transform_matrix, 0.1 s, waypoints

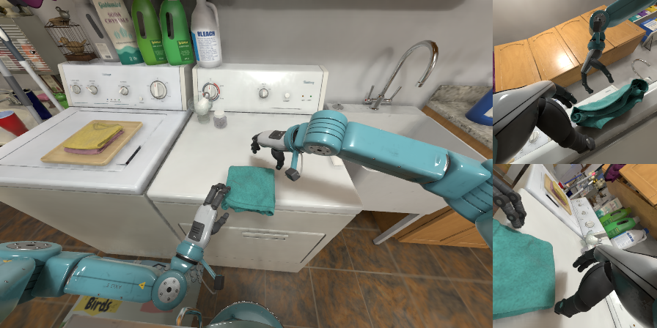R 527 -27 1000, 28 1 -96, 60 78 18, 76, tips 15 1 124, 21 93 125, 4 92 125. L 400 88 928, 83 -34 -44, -47 0 -88, 76, tips 15 -1 124, 21 -92 125, 4 -92 125. Base. Camera 152 7 1356, 69 6 -72, 8 -100 0
right matrix: -0.752 0.596 0.282 0.527 0.624 0.781 0.010 -0.027 -0.214 0.183 -0.959 1.000; gripper: 0.076; thumb: 0.015 0.001 0.124; index: 0.021 0.093 0.125; middle: 0.004 0.092 0.125
left matrix: -0.294 -0.473 0.831 0.400 -0.942 -0.004 -0.336 0.088 0.162 -0.881 -0.444 0.928; gripper: 0.076; thumb: 0.015 -0.001 0.124; index: 0.021 -0.092 0.125; middle: 0.004 -0.092 0.125
base: 0.000 0.000 0.000

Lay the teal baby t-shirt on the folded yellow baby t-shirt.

right matrix: -0.561 0.770 0.303 0.510 0.810 0.587 0.007 -0.045 -0.173 0.249 -0.953 1.001; thumb: 0.015 0.002 0.125; index: 0.021 0.092 0.126; middle: 0.004 0.093 0.125
left matrix: -0.293 -0.473 0.831 0.400 -0.942 -0.004 -0.335 0.088 0.162 -0.881 -0.444 0.929; gripper: 0.075; middle: 0.004 -0.093 0.125
